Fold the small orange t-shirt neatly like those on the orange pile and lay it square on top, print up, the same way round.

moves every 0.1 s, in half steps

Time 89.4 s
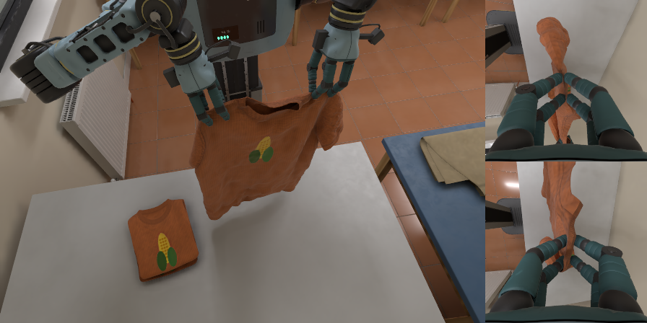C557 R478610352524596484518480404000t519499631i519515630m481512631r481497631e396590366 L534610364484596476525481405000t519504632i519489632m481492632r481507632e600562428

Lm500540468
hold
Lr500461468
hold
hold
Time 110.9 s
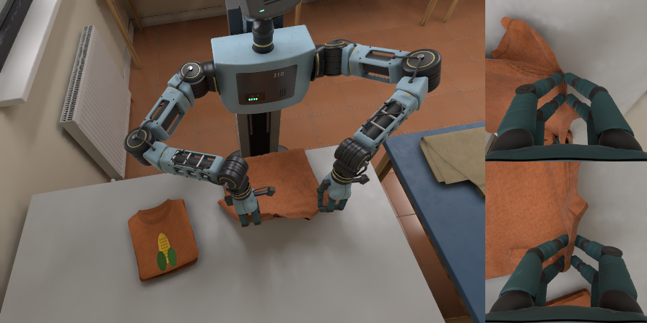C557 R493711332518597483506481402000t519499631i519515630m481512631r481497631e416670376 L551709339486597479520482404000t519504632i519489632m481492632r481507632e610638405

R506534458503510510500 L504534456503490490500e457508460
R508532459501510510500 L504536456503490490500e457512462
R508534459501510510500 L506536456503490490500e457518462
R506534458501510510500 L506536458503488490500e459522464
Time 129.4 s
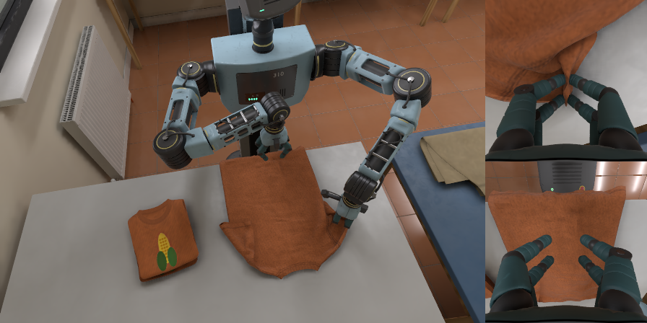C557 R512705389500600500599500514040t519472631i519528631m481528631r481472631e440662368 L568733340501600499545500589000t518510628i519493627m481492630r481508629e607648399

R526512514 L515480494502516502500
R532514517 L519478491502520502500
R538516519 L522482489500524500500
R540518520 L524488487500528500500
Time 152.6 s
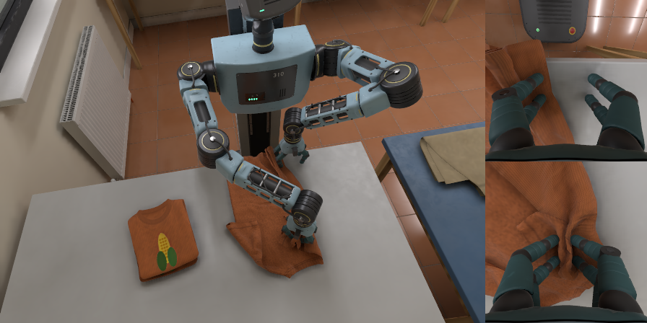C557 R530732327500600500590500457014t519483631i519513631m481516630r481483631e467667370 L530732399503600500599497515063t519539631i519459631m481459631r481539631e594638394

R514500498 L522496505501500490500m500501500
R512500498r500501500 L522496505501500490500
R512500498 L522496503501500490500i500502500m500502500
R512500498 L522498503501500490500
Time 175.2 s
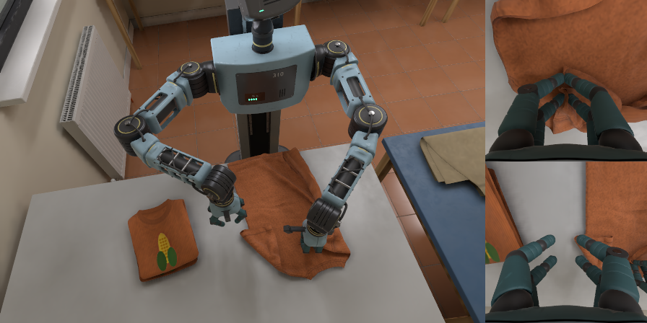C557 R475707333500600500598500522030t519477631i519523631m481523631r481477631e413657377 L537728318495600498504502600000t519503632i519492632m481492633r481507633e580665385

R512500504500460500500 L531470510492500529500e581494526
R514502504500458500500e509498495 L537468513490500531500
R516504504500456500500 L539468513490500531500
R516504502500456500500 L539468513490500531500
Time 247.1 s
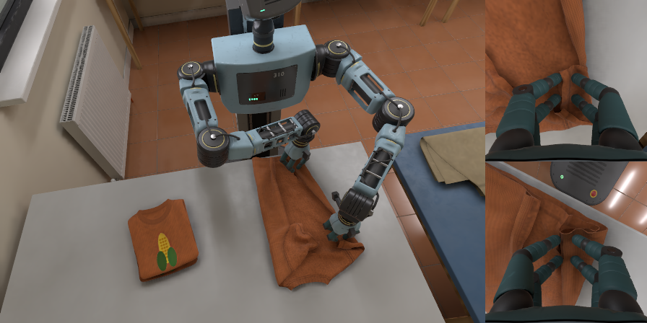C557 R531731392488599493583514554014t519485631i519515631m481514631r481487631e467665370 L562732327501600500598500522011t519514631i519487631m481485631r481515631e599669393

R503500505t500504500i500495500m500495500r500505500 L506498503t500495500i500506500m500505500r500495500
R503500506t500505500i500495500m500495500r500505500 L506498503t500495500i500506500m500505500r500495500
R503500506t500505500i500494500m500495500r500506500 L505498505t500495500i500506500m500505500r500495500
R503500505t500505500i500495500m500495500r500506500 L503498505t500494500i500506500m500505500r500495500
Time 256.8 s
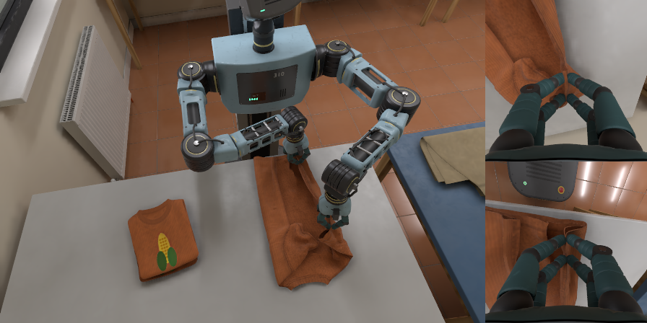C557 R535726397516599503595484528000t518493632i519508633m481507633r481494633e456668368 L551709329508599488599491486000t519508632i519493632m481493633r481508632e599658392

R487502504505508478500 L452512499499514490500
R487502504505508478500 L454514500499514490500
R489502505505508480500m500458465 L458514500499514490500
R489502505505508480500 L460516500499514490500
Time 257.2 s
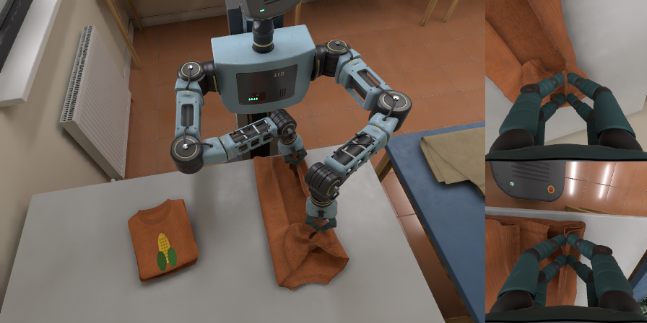C557 R534726397528596504593472523000t518493632i519508633m481507633r481494633e448670368 L544711328513598487597485479000t519508632i519493632m481493633r481508632e592658389

R489502505505508480500 L460518500499512492500
R490504503505506480500 L460522500499510492500
R490506503505506480500 L462524501501508492500
R490506503507506481500 L464528501501508492500
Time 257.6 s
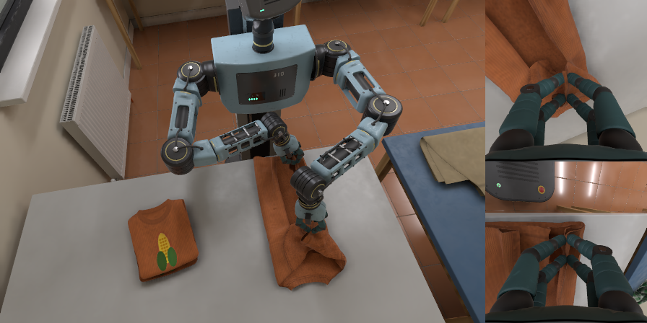C557 R532727398538592506590461519000t518493632i519508633m481507633r481494633e440673369 L537715328517598487594480474000t519508632i519493632m481493632r481508633e586659387

R492508503505506480500 L464530501499508492500
R492508503505506480500 L466530499499508492500
R493510505505504480500 L468530500499508492500
R492510503505504480500 L472530500501508492500
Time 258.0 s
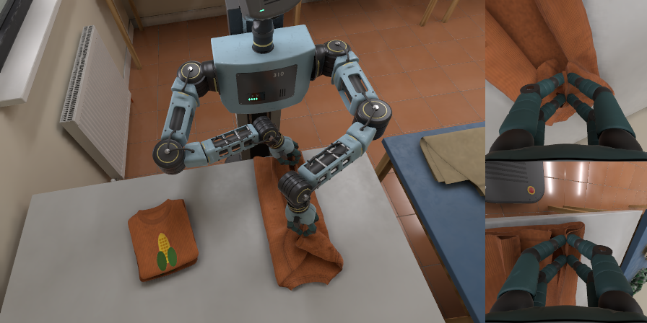C557 R531728398548587507586451515000t518493632i519508633m481507633r481494633e433677371 L532720327520597486592476470000t519508632i519493632m481493632r481508633e580661385

R494508503504504484500 L474532500501506492500
R494508503504504486500 L476532501501506494500
R495508503504502488500 L478530501501506494500
R495508503504502488500 L482530501501506494500
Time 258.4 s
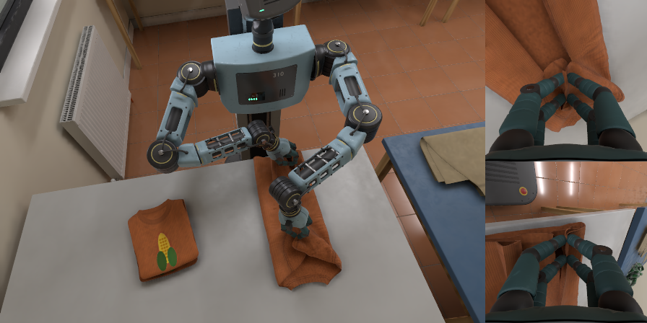C557 R530729398554584508583445512000t518493632i519508633m481507633r481494633e427680373 L529724327523596486591473467000t519508632i519493632m481493632r481508633e574663384

R496506501501502490500 L484526502501506494500
R498504502501502490500 L488520502501504494500
R498502502 L494510501501504496500
R500500502501500496500 L498504502
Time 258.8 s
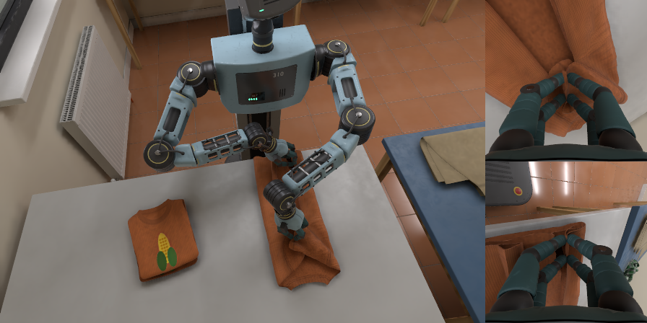C557 R530730398559580508579440511000t518493632i519508633m481507633r481494633e424681375 L526728327526596486589471464000t519508632i519493633m481493632r481508633e570665384

hold
hold
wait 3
R502500502 L504498503
R504500503
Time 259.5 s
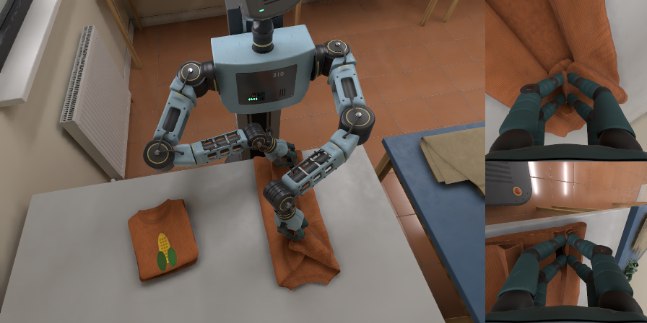C557 R530730398559580509579440511000t518493632i519508633m481507633r481494633e423681375 L527728327526596486588471464000t519508632i519493633m481493632r481508633e570665384

hold
hold
hold
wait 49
R500500502 L499500504501498496500
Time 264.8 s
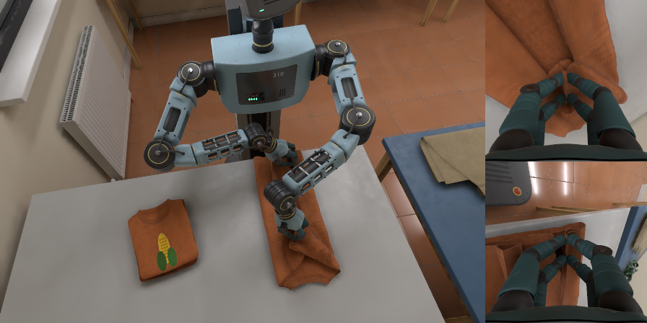C557 R530730398559580509579440511000t518493632i519508633m481507633r481494633e424682375 L527728327526596486588470464000t519508632i519493633m481493632r481508633e570665384

L497500504499498490500
L495502503496498483500
L495502503495496479500
R498500502 L494502503494496473500
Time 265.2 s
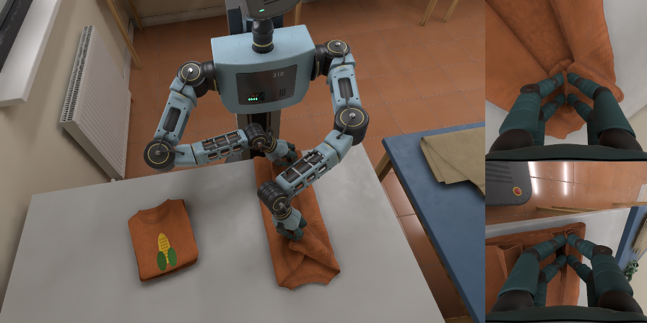C557 R530730398559580509579440511000t518493632i519508633m481507633r481494633e424682375 L526729327533593486587464465000t519508632i519493633m481493632r481508633e566665384

L494502503492494469500
R497500504 L492504503491494464500
L489504505491494464500
L491502505493496467500
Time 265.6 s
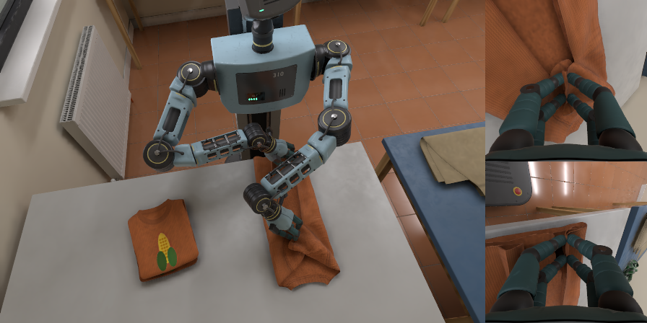C557 R530730398559580509579440511000t518493632i519508633m481507633r481494633e423682375 L525729327552584483578445470000t519508632i519493633m481493632r481508633e555666384

R500500502 L491502505492496471500
R500500502 L495502503493498477500
L495502503494498483500
R500500502 L499500504497498490500
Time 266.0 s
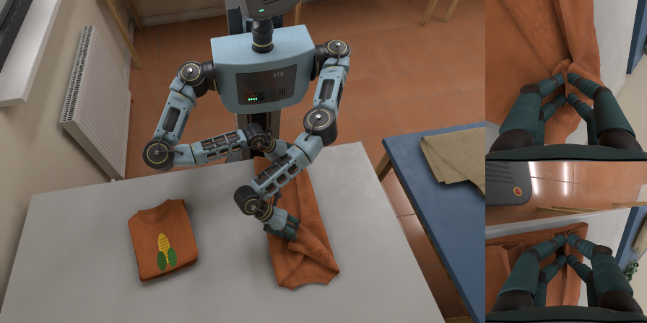C557 R529731398559580509579440511000t518493632i519508633m481507633r481494633e423682375 L524730327562576482571435474000t519508632i519493633m481493632r481508633e546669387

hold
hold
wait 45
R504498503t501529481i500458466m500458466r500543465 L502496502t499471481i500542467m500540468r500460468
R506496503t501521487i500467477m500468477r500533476 L504494501t499479487i500532477m500530478r500469478
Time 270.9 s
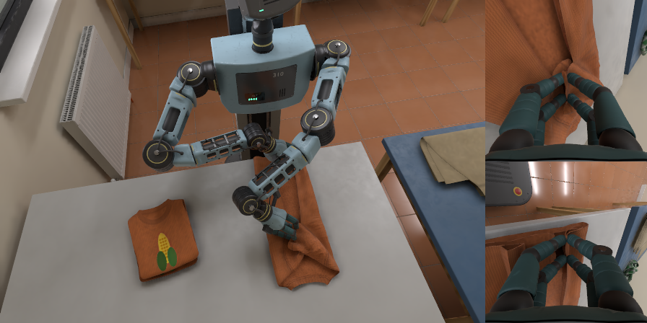C557 R529731398559580509579440511000t518493632i519508633m481507633r481494633e423682375 L524729327564575482570434474000t519508632i519493633m481493632r481508633e545669387

R508494503t501503496i500490492m500491492r500509492 L506492501t499496496i500509493m500508493r500490493
R508492503t501489499i500509498m500510498r500490497 L508492501t499509499i500491498m500491498r500508498
R508492503t501487500i500512499m500512499r500486498 L508492501t499511500i500488499m500489500r500511499
R508492503t500487501i500514500m500514500r500485499 L508490501t500512501i500487500m500488501r500512500
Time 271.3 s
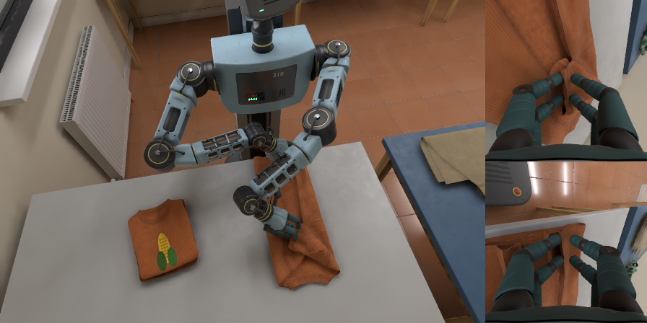C557 R530730398559580509579440511011t519485631i519513631m481513631r481488631e424681375 L525728327564575482570434474009t518514631i519488631m481488630r481512631e545669387

R508492503t500495500i500507500m500508500r500492500 L508490501t500505501i500493501m500493501r500507501
R508494503i500502500m500502500 L506492501i500498500m500498500r500502500
R500494502499500504500t500501500r500500501 L495494503499502504500t500499500
R492496501499500506500t500503499i500495499m500495499r500503499 L487494508499502508500i500501500r500499500
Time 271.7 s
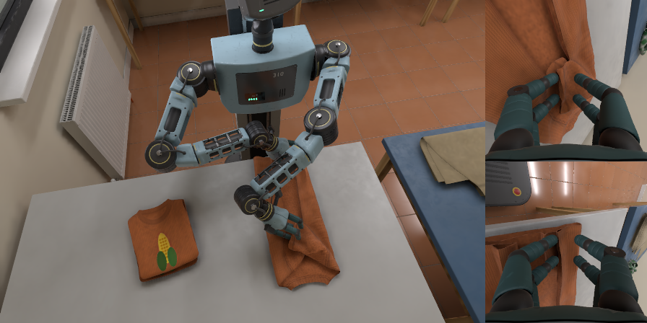C557 R531728399559581508580441511023t519480631i519519631m481519631r481480631e425681374 L525727327563576482571435474021t518519631i519481631m481482631r481519631e547668387

R486494500499500508500t500507498i500489497m500489497r500510497 L480494511498504512500e511486495
R484494500499500510500t500510497i500485495m500485495r500515495 L480494513500504512500t500499500
R482494498498500512500t500506498i500490497m500490497r500510497 L484494510500504512500
R484492498498500512500t500494502i500508503m500508503r500493503 L491494509500504514500
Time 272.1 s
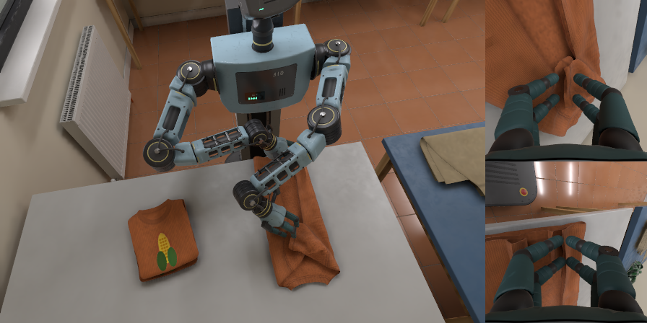C557 R528728398554583508583445511002t519489628i519507627m481507627r481492627e425679374 L522727328557579480574439472020t518518631i519482631m481482631r481518631e549666386

R484488496498500516500t500492503i500512504m500512504 L497490506502506514500
R486484496498500518500 L503482505506508517500
R487482492497500522500i500505501m500505501 L508472503506510517500
R489478490497500522500 L512466502506510517500
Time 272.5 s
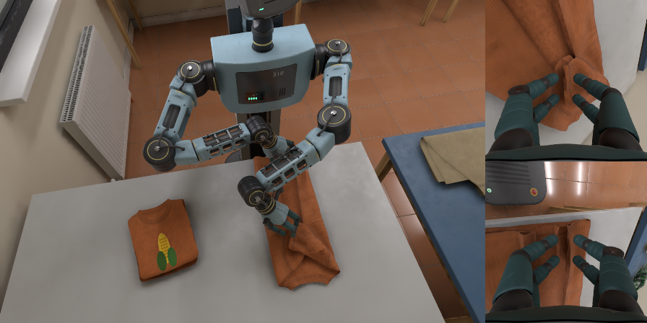C557 R525725397546589507588453512021t519481631i519518631m481518631r481481631e427675372 L522724329549585480578447468019t518518631i519482631m481482631r481518631e555663384

R493482493498500518500 L510472503
L506482503503504506500
hold
hold
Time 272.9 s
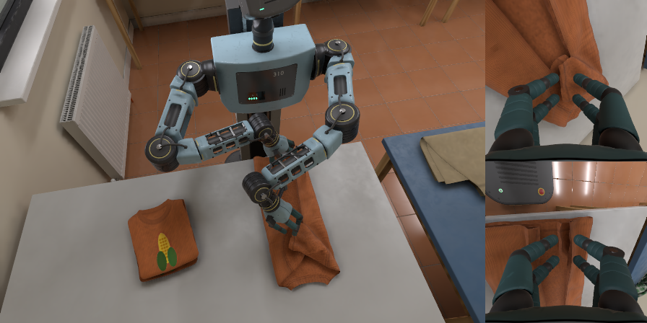C557 R524724396540591506590459512021t519481631i519519631m481519631r481481631e429672371 L522721329545587480579450465019t518518631i519482631m481482631r481518631e559661384

hold
hold
R498492498499500506500t500489500i500512500m500511500r500489500 L508486501503502506500t500510500i500490500m500490500r500510500
R495486493498500514500t500477500i500523500m500523500r500477500 L512472502505506511500
R493484489497500520500t500477500i500523500m500524500r500477500 L518466501506510515500
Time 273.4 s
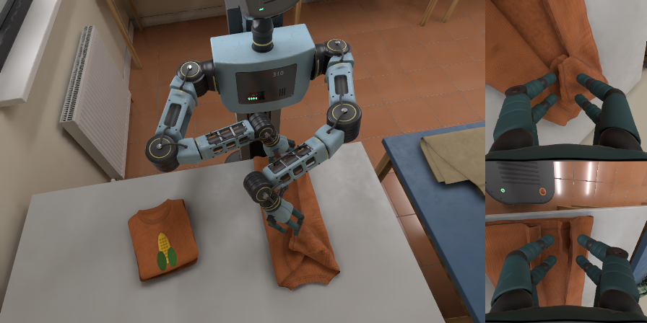C557 R524723396539592506591460512032t519476632i519524631m481523631r481476632e430671371 L523720329544588480580452464028t518523631i519478631m481478631r481522631e561660384

R493486489497500522500 L522466501506512515500
R495490491497500520500 L524472499508516515500
R495494491496500518500 L528476500508520513500
R495498491496500516500 L532480500509524511500e554484506
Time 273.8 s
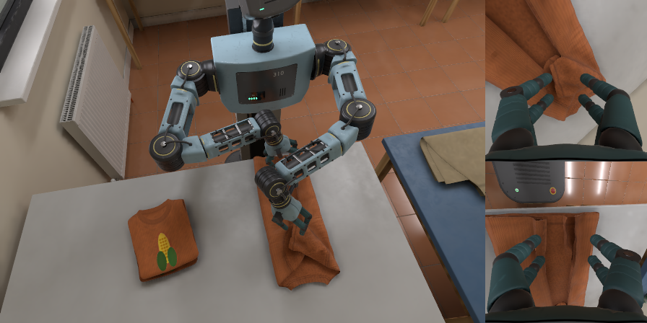C557 R523721393528596504595472513070t519456631i519543631m481544631r481457632e435668369 L526715329534592481580461455039t518528631i519472631m481472631r481528631e570658384

R495500491498500514500e521484495 L538482499507526511500
R497500492498500514500 L547484496507528509500
R497502492498500514500 L551484495507528509500
R497502492498500514500 L553484495507528509500
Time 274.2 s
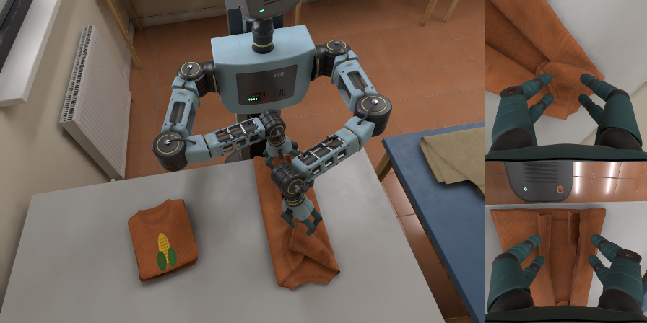C557 R522721392520598503597480513071t519456631i519543631m481544631r481457631e438665368 L533713328526595480574467442039t518528631i519472631m481472631r481528631e580656385

R497504492498500514500 L555486496507526509500
R497504492498500514500 L555486496507526509500
R497504492498500512500 L555488496509528511500
R497502494498500512500 L553488495509528511500
